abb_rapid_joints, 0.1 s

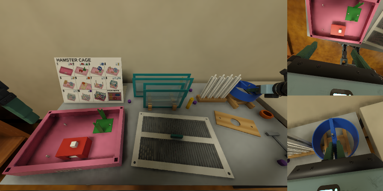R joints 105 67 -82 49 110 -40 -29, 652 -670 881, 71 0 -70, 0 -100 0, 11. L joints 143 73 -78 129 119 -113 62, 331 329 1081, -2 1 -100, -1 -100 -1, 110. Torso joints 377. Base. Head 0 45. Camera 207 0 1281, 71 0 -71, 0 -100 0
T_ROB_R: MoveAbsJ [104.6,66.7,-82.2,48.8,109.5,-40.0,-28.9], vmax, fine, tool0;
T_ROB_R: g_MoveTo 11.4;
T_ROB_L: MoveAbsJ [142.6,73.3,-77.6,129.2,119.4,-112.7,62.2], vmax, fine, tool0;
T_ROB_L: g_MoveTo 110.0;
Set_torso [376.8];
Set_base [0.0,0.0,0.0];
Set_head [0.0,45.1];

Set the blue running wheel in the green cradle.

T_ROB_R: MoveAbsJ [112.5,67.3,-85.7,45.0,111.8,-45.8,-32.1], vmax, fine, tool0;
T_ROB_R: g_MoveTo 0.2;
T_ROB_L: MoveAbsJ [143.0,73.0,-77.3,129.0,119.8,-113.0,62.4], vmax, fine, tool0;
Set_torso [374.2];
Set_head [-0.1,45.1];
